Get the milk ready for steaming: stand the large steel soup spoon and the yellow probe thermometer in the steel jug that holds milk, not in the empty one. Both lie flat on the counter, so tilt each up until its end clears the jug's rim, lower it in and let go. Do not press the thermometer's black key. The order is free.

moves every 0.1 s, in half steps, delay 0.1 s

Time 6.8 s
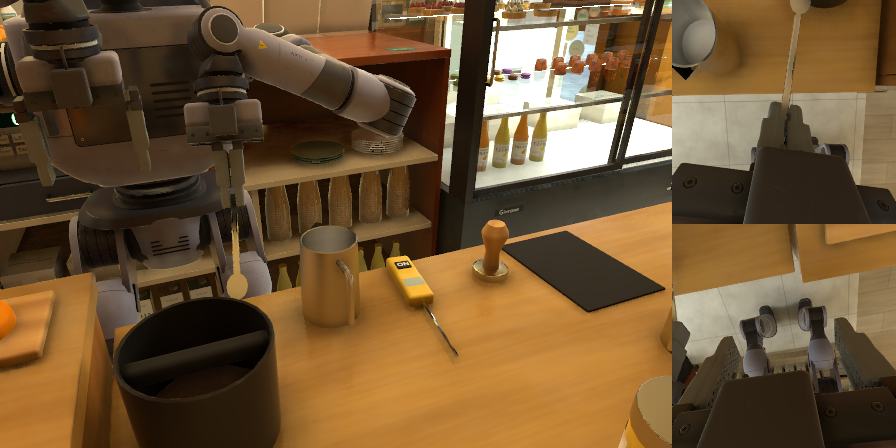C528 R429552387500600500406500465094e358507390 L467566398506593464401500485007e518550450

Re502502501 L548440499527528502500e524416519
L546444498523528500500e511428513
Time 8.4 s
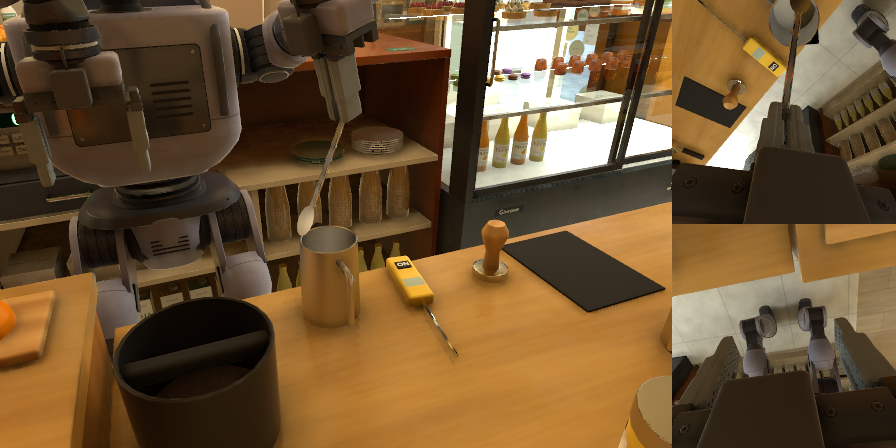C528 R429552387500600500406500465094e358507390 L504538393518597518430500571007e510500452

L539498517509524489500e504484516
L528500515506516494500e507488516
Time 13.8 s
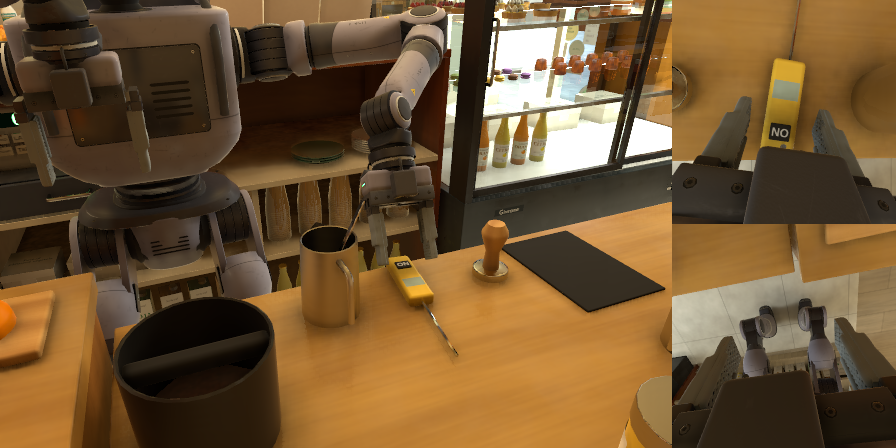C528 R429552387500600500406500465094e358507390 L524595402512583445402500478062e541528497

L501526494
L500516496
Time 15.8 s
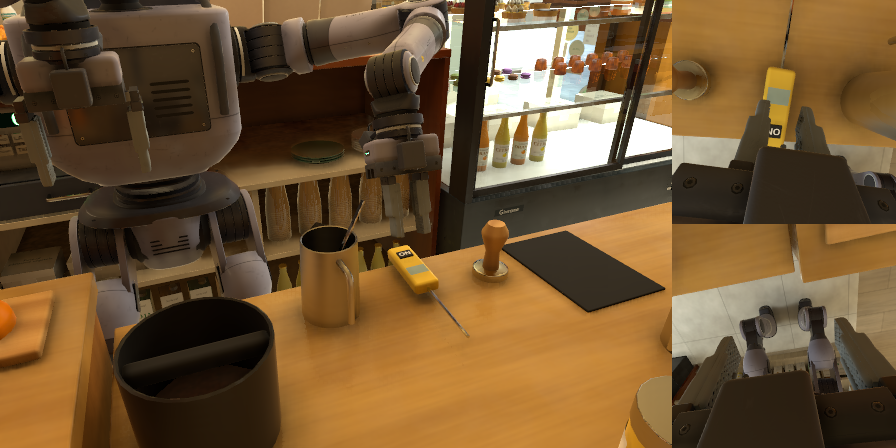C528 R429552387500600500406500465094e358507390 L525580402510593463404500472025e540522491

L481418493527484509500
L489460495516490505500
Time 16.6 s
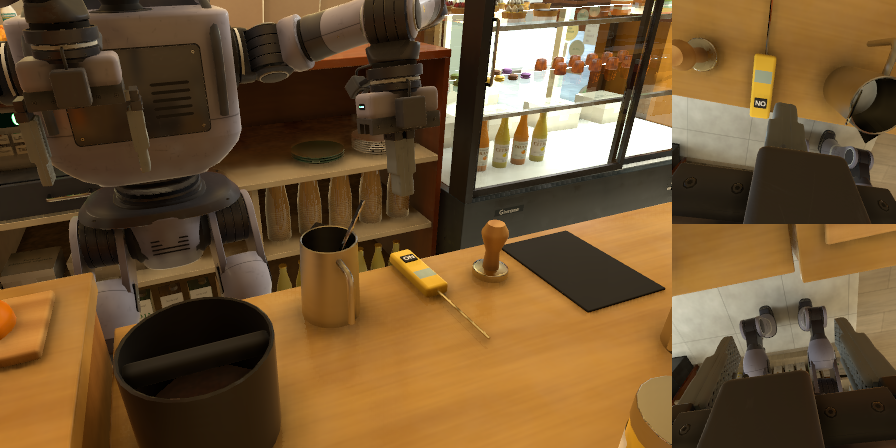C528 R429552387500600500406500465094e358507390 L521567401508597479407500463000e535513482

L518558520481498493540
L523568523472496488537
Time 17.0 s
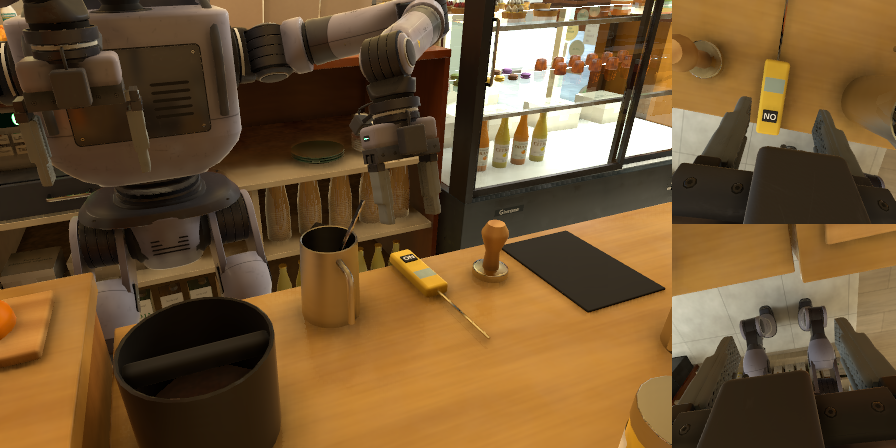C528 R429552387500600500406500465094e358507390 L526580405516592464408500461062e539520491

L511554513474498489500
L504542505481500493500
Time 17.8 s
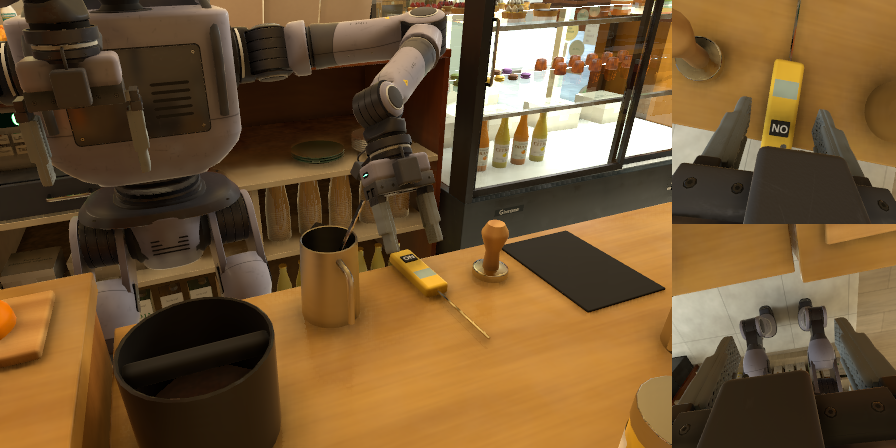C528 R429552387500600500406500465094e358507390 L528591408522583449408500460062e541528501

L505534491e499498483
L503534490498498499488
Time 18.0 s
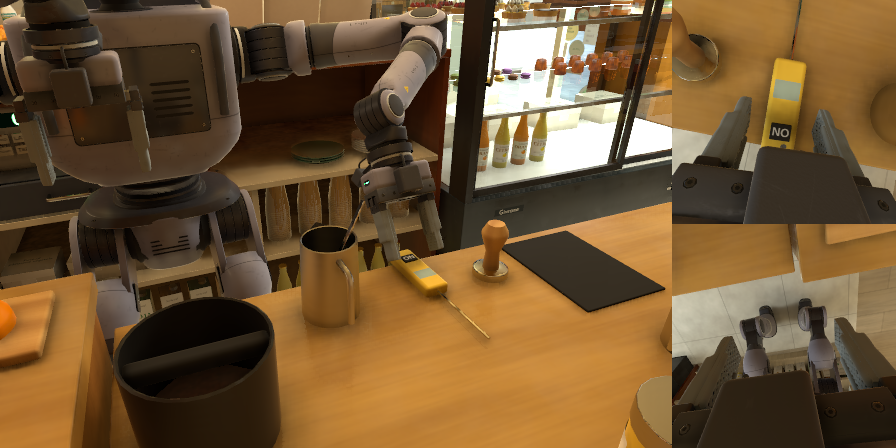C528 R429552387500600500406500465094e358507390 L528595407522583449409500460062e541528499

L501526494
L502516497500500500500
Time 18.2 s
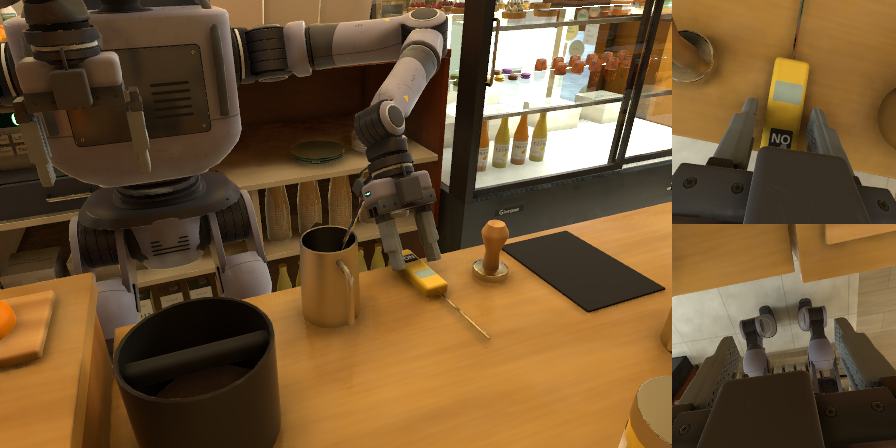C528 R429552387500600500406500465094e358507390 L529599406523583449409500459050e541529497

L501508498
hold
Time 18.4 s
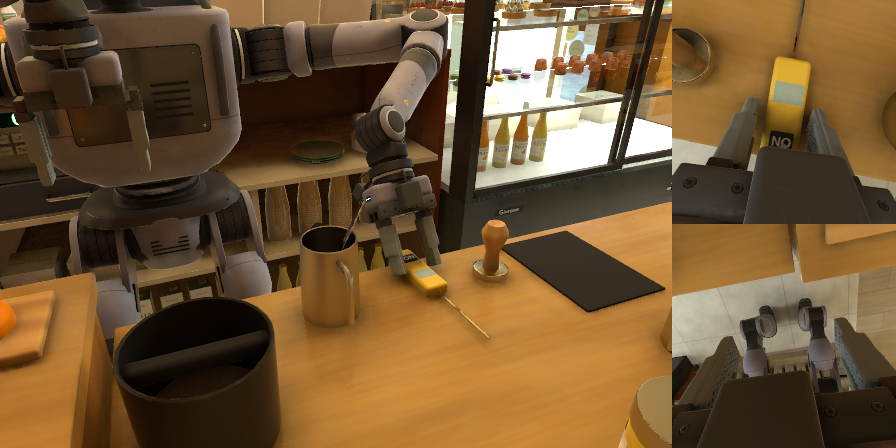C528 R429552387500600500406500465094e358507390 L529600406523583449409500459050e541529496

hold
L500498500500500500460
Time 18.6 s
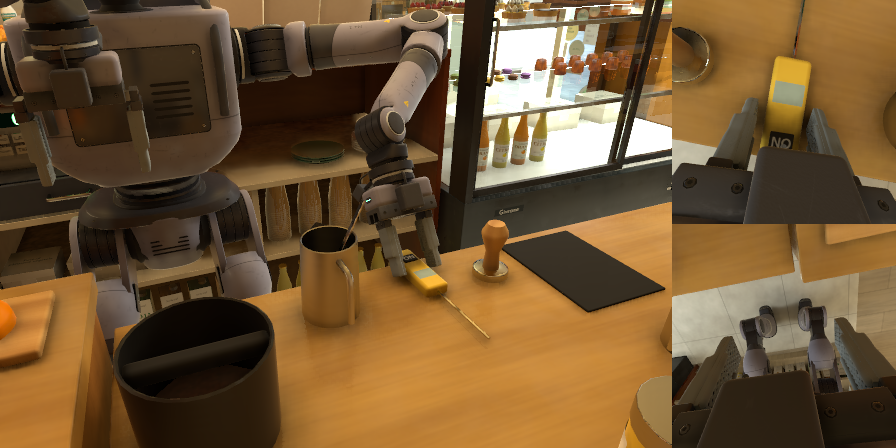C528 R429552387500600500406500465094e358507390 L529600405523583449409500459050e541529496

L500498500500500500460
L500500500500500500460
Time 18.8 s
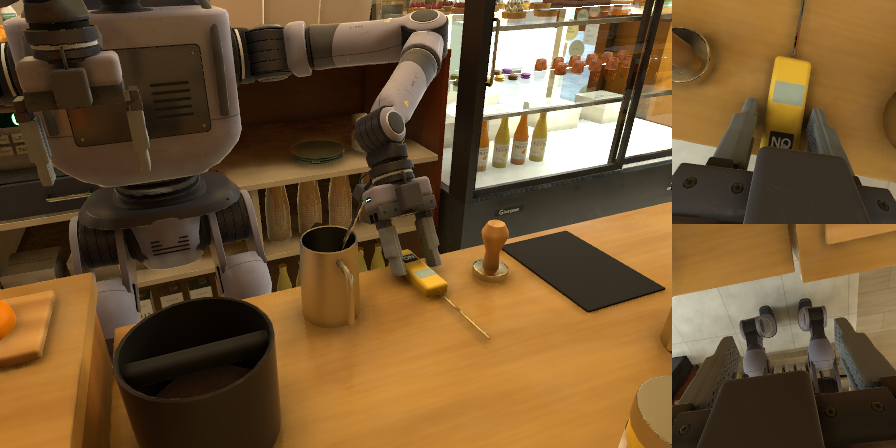C528 R429552387500600500406500465094e358507390 L529600405523583449409500459050e541529496

hold
hold
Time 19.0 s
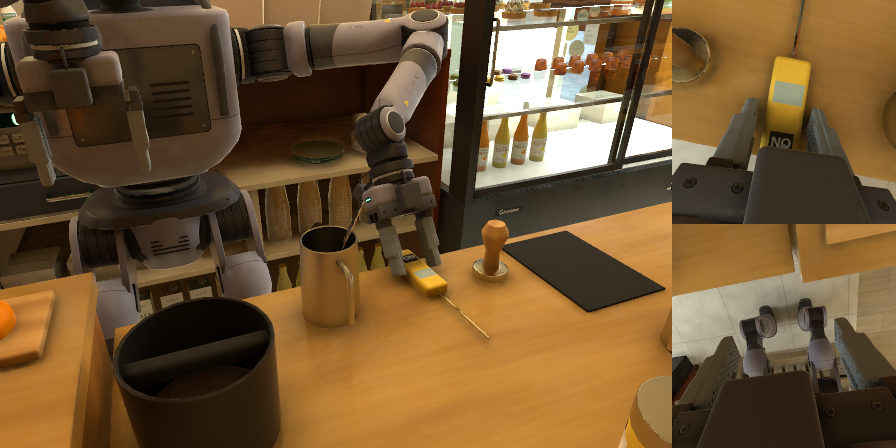C528 R429552387500600500406500465094e358507390 L529600405523583449409500459036e541529496

L500500500500500500490
L500500500500500500490
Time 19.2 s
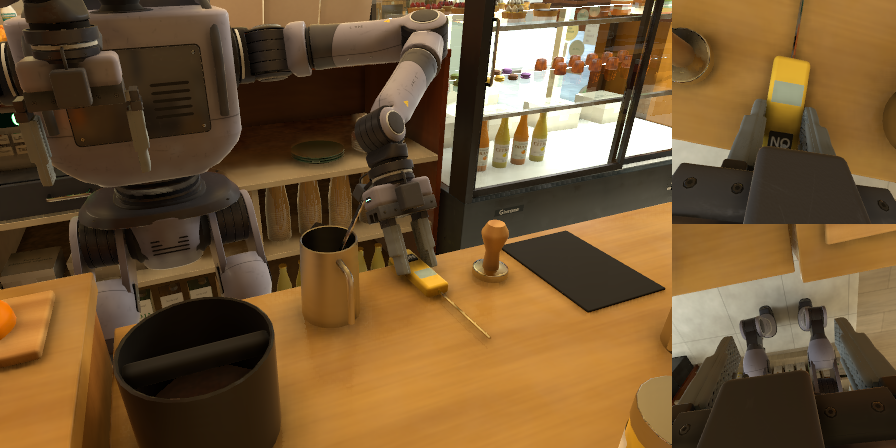C528 R429552387500600500406500465094e358507390 L529600405523583449409500459035e541529496

L500500500500500500490
hold
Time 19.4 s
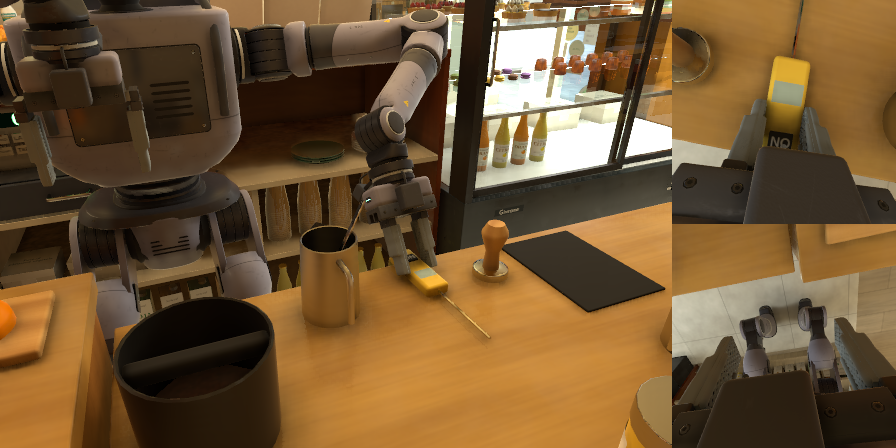C528 R429552387500600500406500465094e358507390 L529600405523583449409500459035e541529496

hold
hold
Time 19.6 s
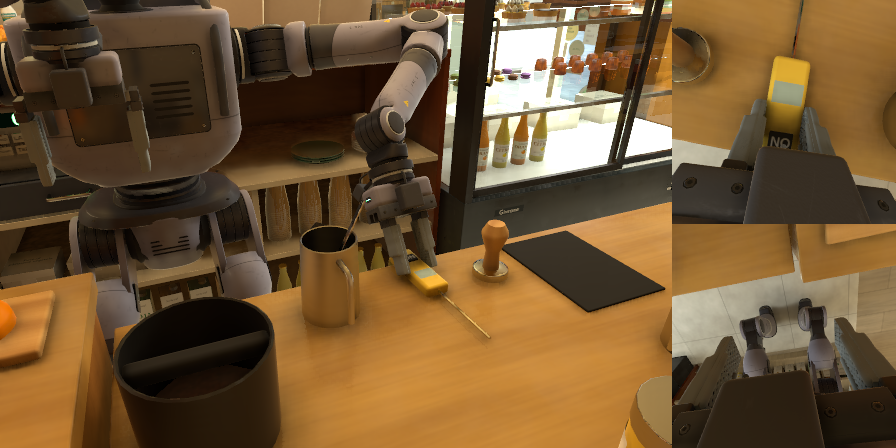C528 R429552387500600500406500465094e358507390 L529600405523583449409500459035e541529496

hold
L499470502508500502500
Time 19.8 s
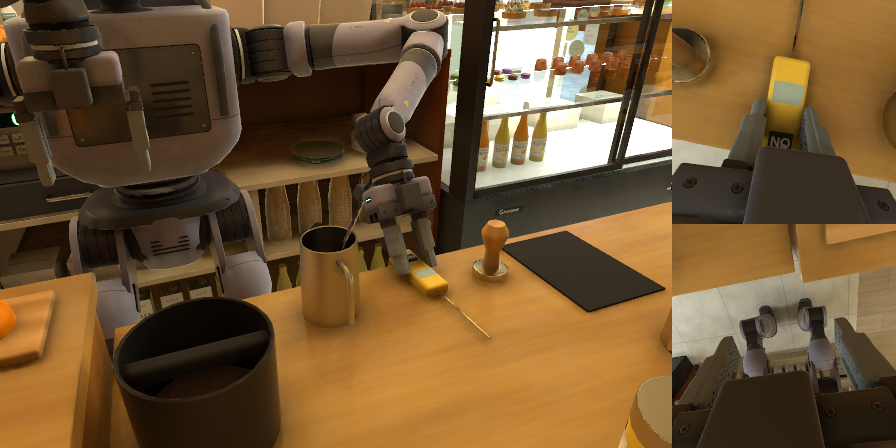C528 R429552387500600500406500465094e358507390 L529600405523583449409500459035e541529496

L495440504517498506500
L489414503524494510500
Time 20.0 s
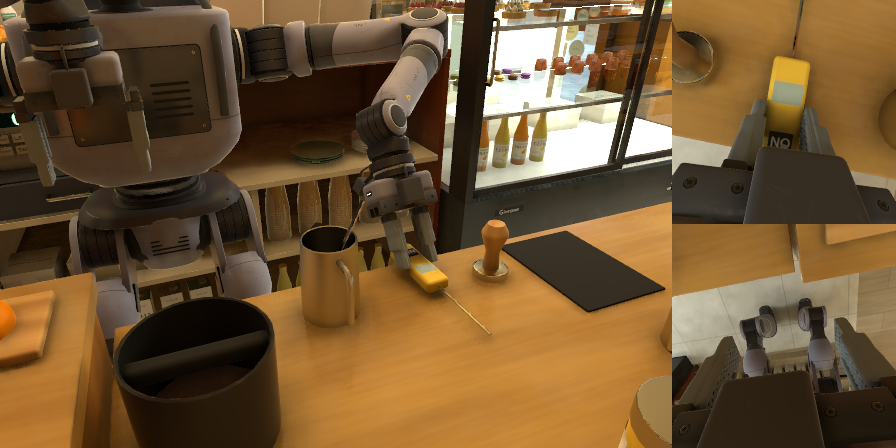C528 R429552387500600500406500465094e358507390 L529596406522585452409500459035e541528496

L484402500528492512500
L480398495529490513500e484444457
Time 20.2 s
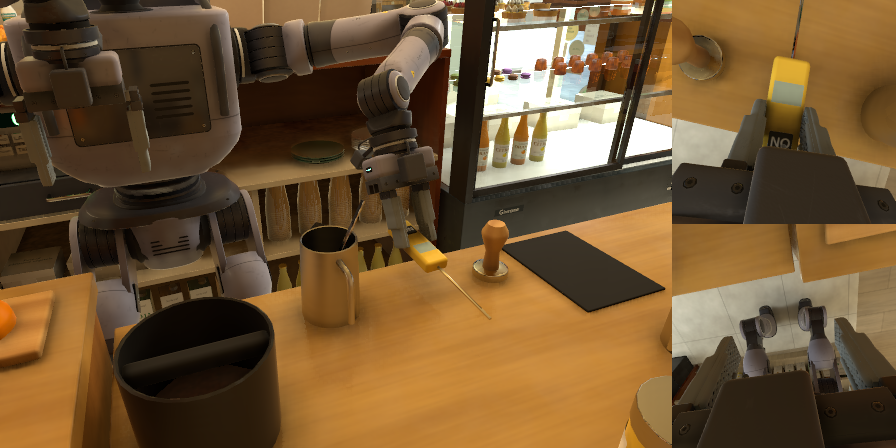C528 R429552387500600500406500465094e358507390 L527586406519590461410500457035e540525495

L476398490530486516500e477440446
L473402483530484516500e470444437
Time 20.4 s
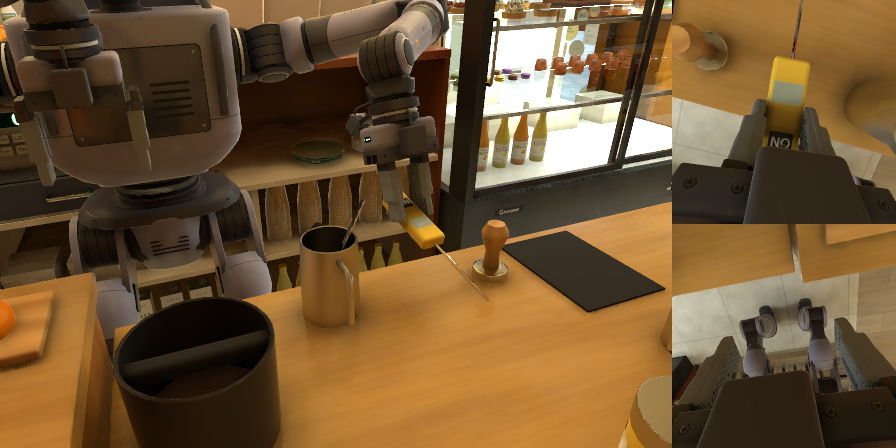C528 R429552387500600500406500465094e358507390 L525575406515595472412500453035e539519491

L470410480528482515500e466452433
L470418477526478516500e462458432
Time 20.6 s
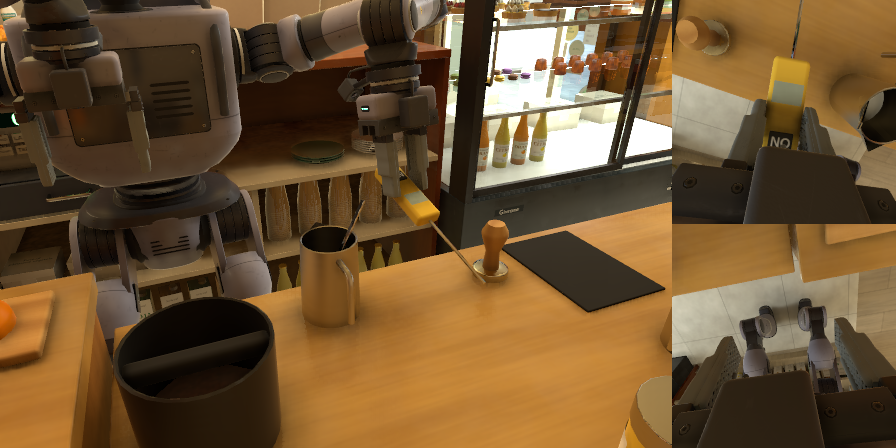C528 R429552387500600500406500465094e358507390 L522565404510598483415500448035e536513484

L468428476525476517500e458464435
L467434473522476518500e453470434
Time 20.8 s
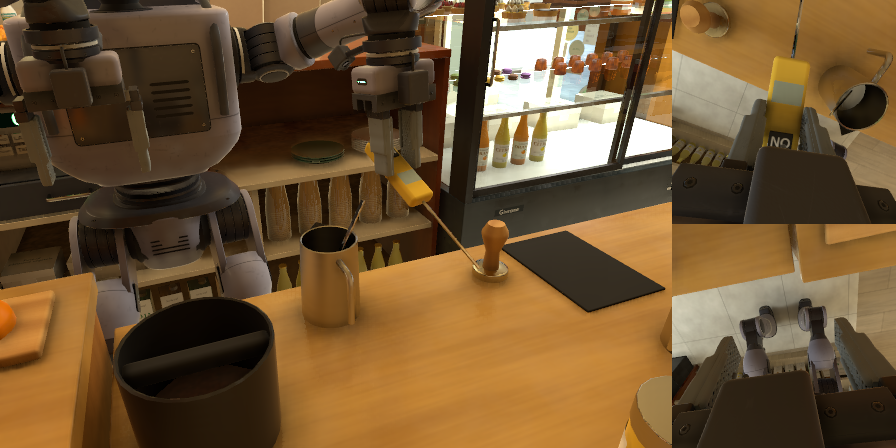C528 R429552387500600500406500465094e358507390 L519558402507599491418500442035e532508477

L467442470520476517500
L466446472520474517500
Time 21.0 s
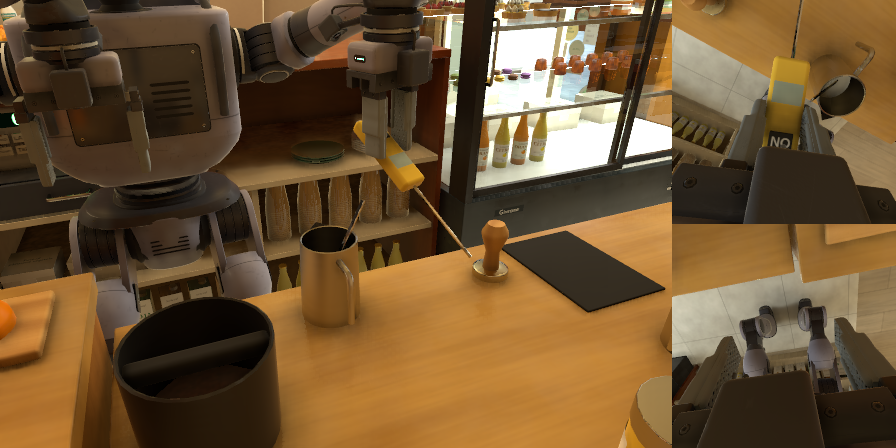C528 R429552387500600500406500465094e358507390 L516551399500600500424500435035e527505469

L466454472517474518500
L468460471515472518500
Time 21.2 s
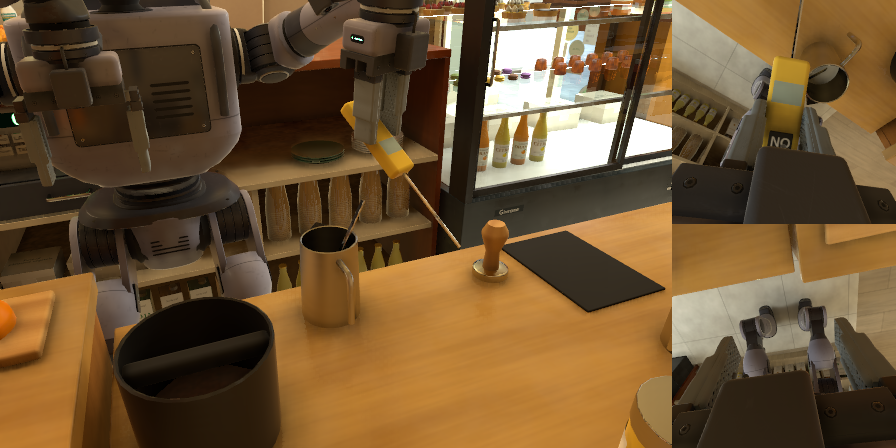C528 R429552387500600500406500465094e358507390 L511544395491599509432500427035e521503462

L468466471515472518500
L466470475515472518500
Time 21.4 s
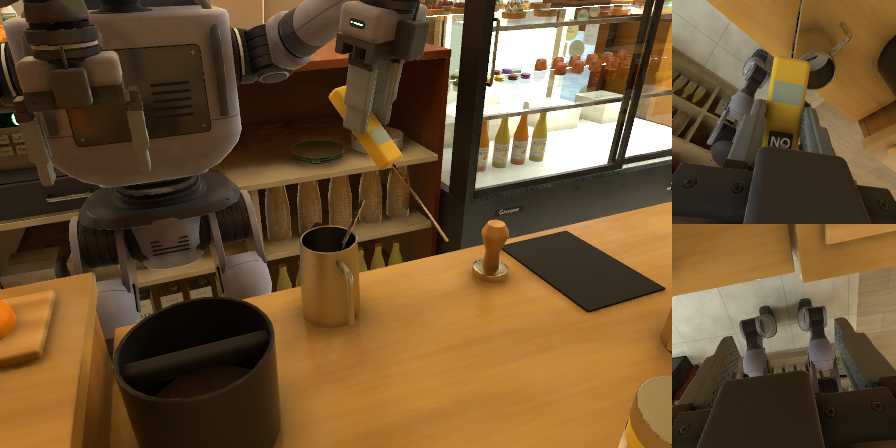C528 R429552387500600500406500465094e358507390 L508539392482598513440500420035e516503456

L465474476512470519500
L465478481509470520500e462498470
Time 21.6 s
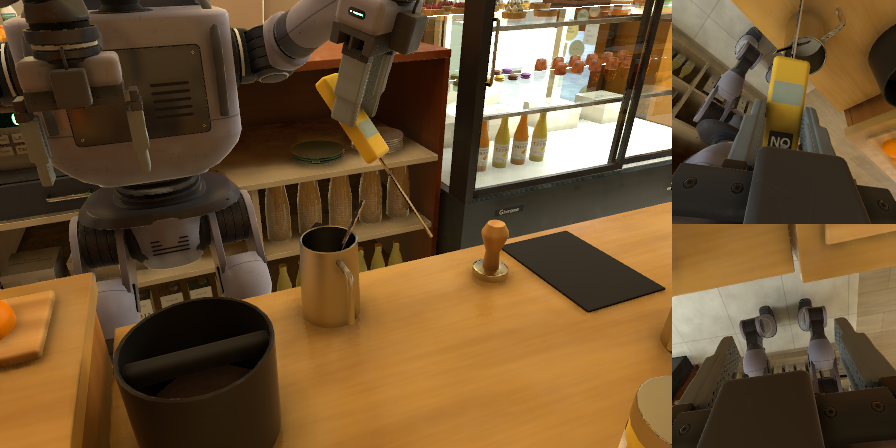C528 R429552387500600500406500465094e358507390 L504536389474595516449500414035e511504450

L461482483509470520500e467490482
L456484487509468520500e486490496
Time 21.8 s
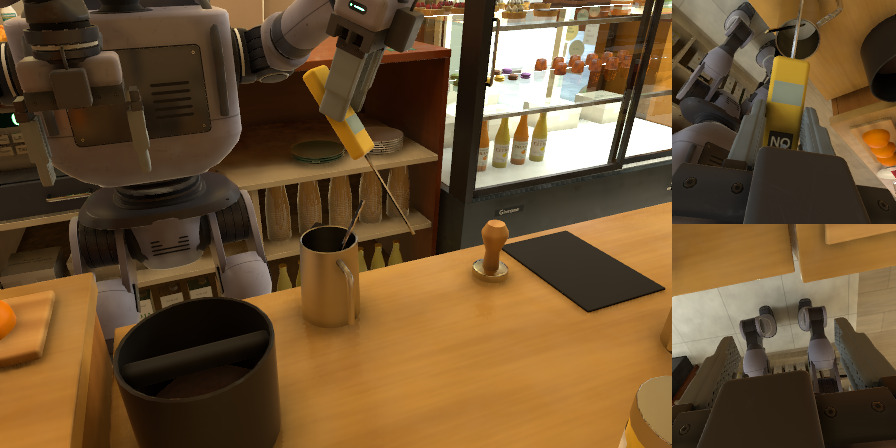C528 R429552387500600500406500465094e358507390 L500534387465592516459500409035e507504447

L452490494506470520500e520500510
L450494502505472519500e542504528
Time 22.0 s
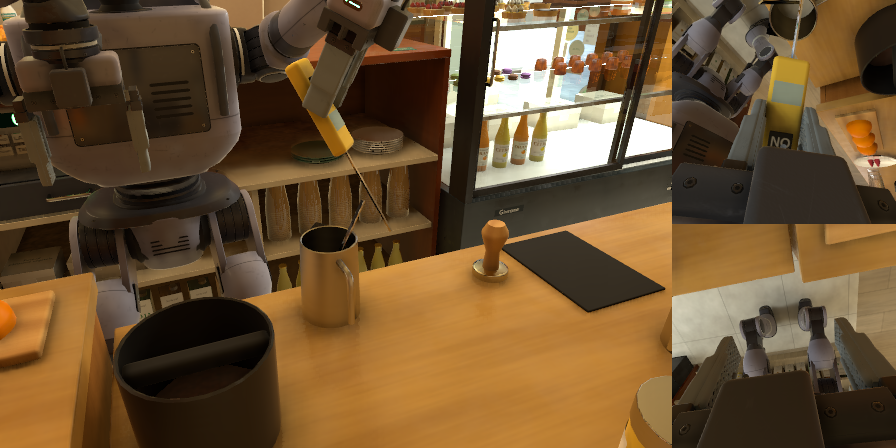C528 R429552387500600500406500465094e358507390 L495533386456589514470501405035e504503446

L444496508505474519500
L449496511502478515500
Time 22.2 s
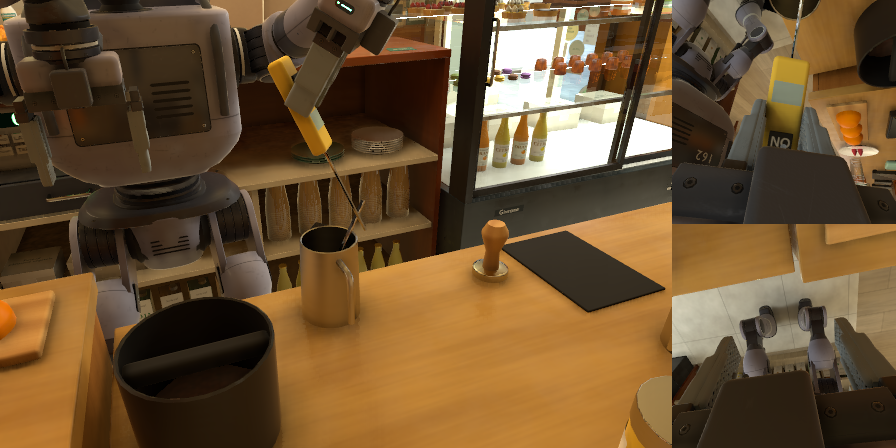C528 R429552387500600500406500465094e358507390 L489532386449585511480500402035e509504449

L460498511501486510500e534508525
L480498506500494504500
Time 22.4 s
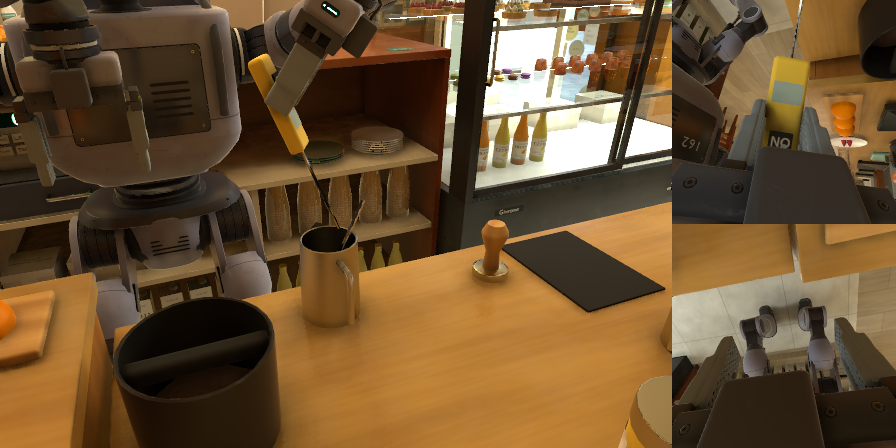C528 R429552387500600500406500465094e358507390 L484532387445583508486500401035e513503453

L493500503501498503500
hold
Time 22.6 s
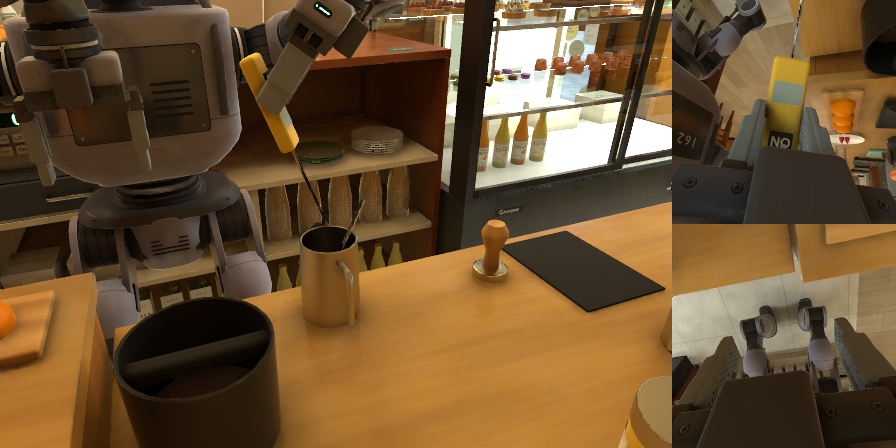C528 R429552387500600500406500465094e358507390 L482532388443582507489500401035e515504454

hold
L505522499
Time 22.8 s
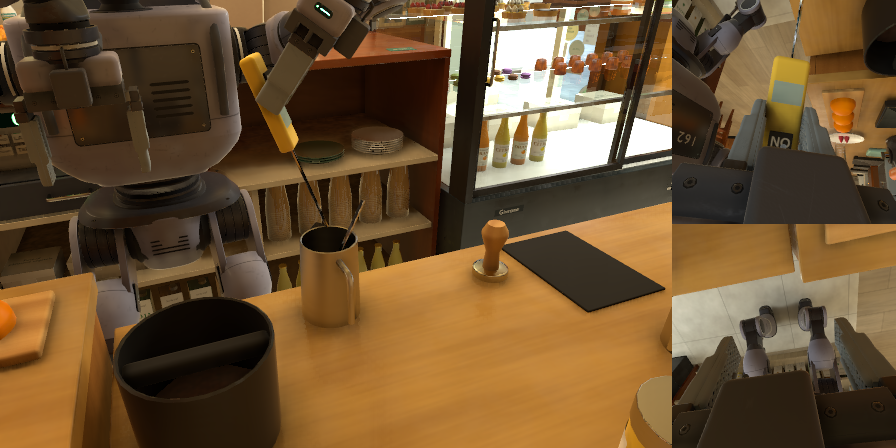C528 R429552387500600500406500465094e358507390 L482532388442581507489500401035e516505454

L511544497
L517562499
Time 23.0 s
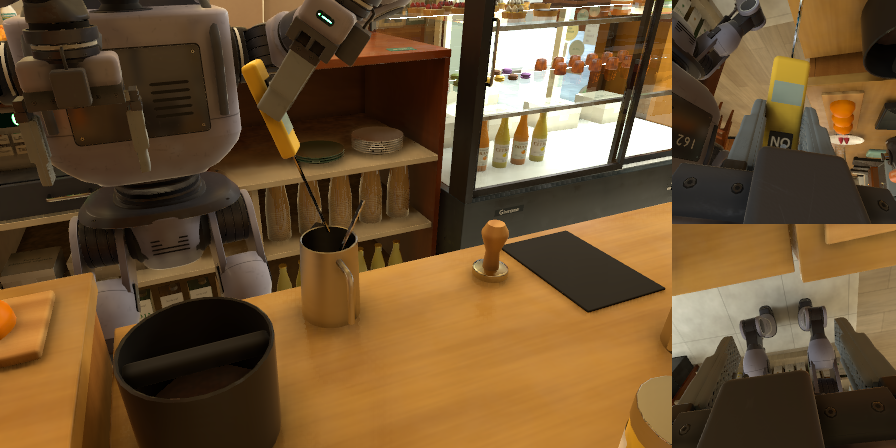C528 R429552387500600500406500465094e358507390 L482535388442581507489500401035e516505454

L520572498497500501500
L520578498e521530508
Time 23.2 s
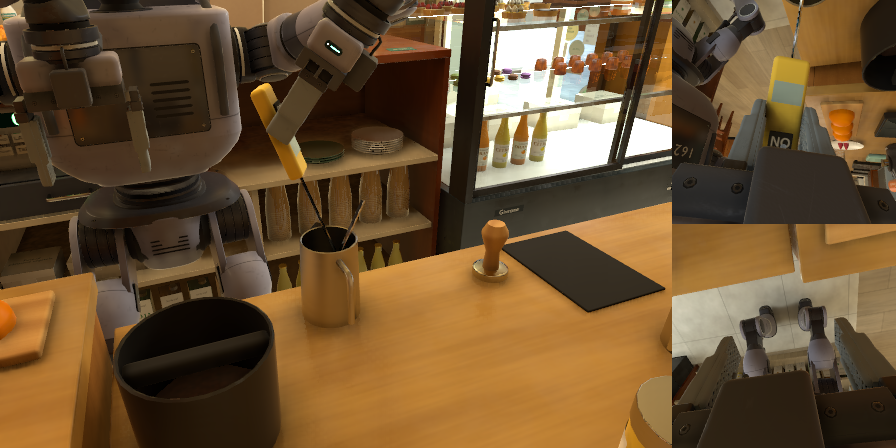C528 R429552387500600500406500465094e358507390 L484542388442581507489500401035e518508455

L520576498e515528502
L515566498e512530500
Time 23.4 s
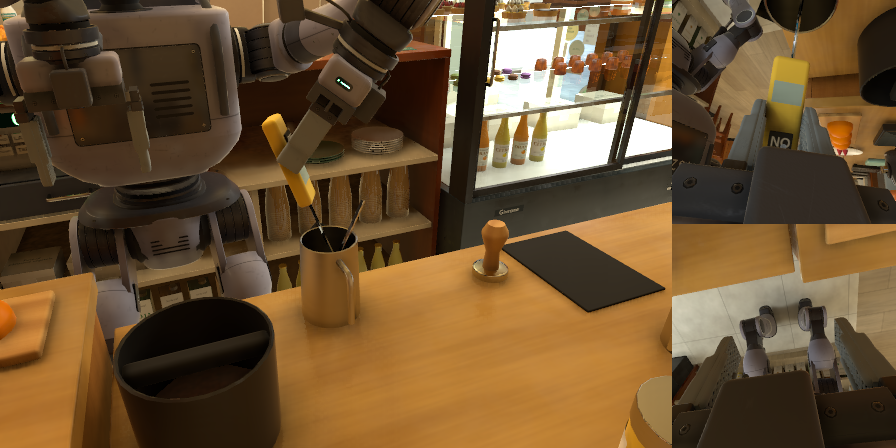C528 R429552387500600500406500465094e358507390 L487551387442581506489499401035e521512456

L514554499e510526499
L510536499e504512498
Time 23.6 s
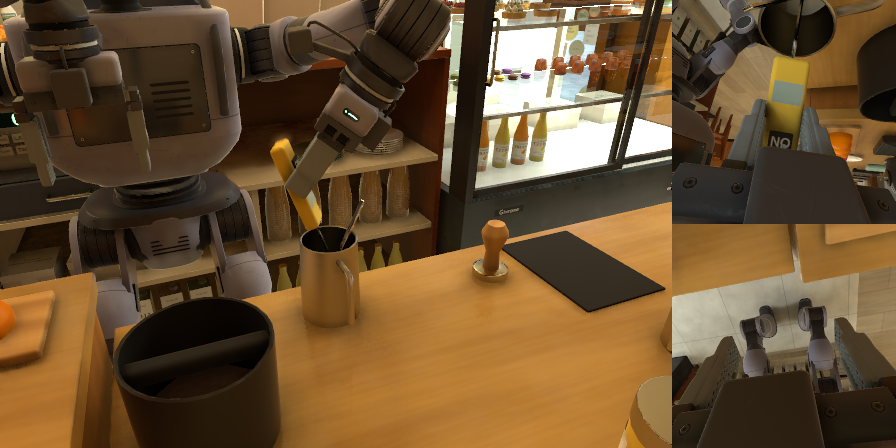C528 R429552387500600500406500465094e357507390 L488558387442581506489499401035e522515456

L505522499
hold
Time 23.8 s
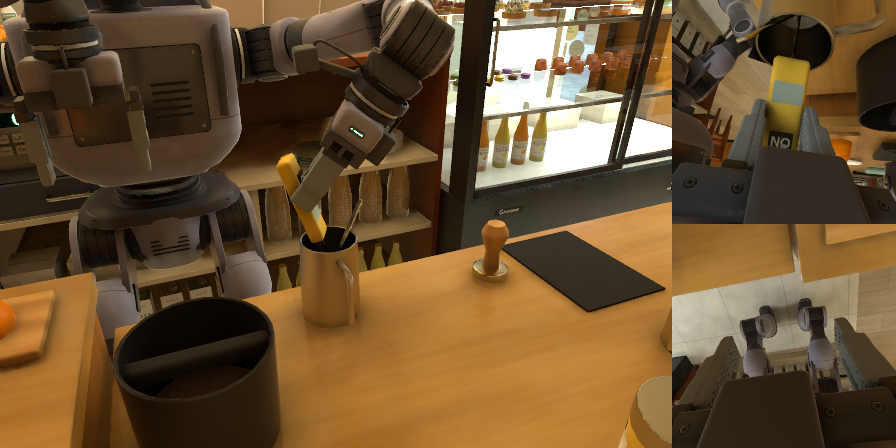C528 R429552387500600500406500465094e358507390 L489561387442581506489499401035e523517456

hold
hold
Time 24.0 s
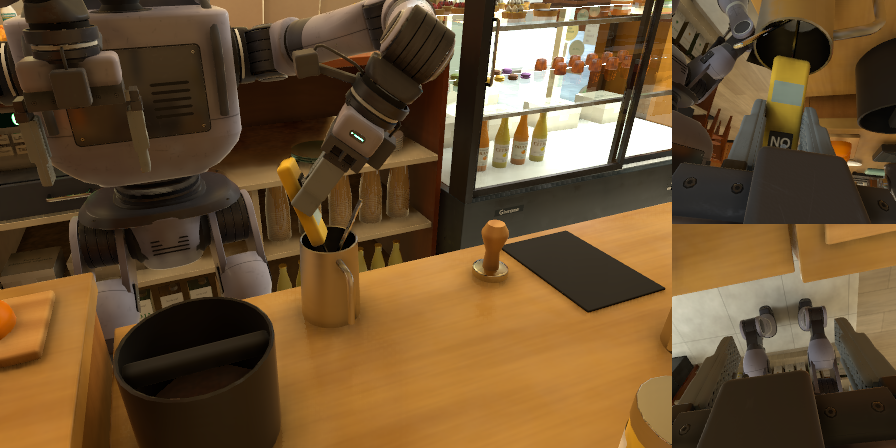C528 R429552387500600500406500465094e358507390 L489562387442581506489499401035e523517456

L500500500500500500519
hold
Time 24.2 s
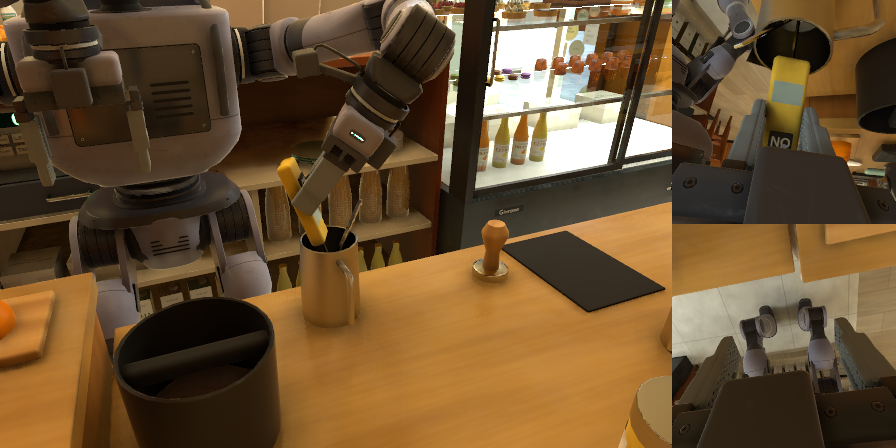C528 R429552387500600500406500465094e358507390 L489562387442581506489499401035e523517456

hold
hold
